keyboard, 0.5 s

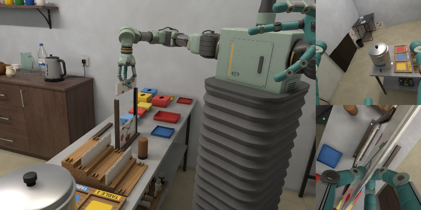R -155 334 1257, -2 100 -5, -95 0 32, 3, tips 0 -13 145, 5 6 143, -4 6 144. L 239 38 535, -96 29 -4, -9 -15 98, 142, tips 0 82 147, 71 -41 147, -71 -41 147. Base. Camera 694, 1 34 94, 100 -4 0

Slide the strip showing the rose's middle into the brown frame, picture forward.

R> d1 f12 w4 i1 z44
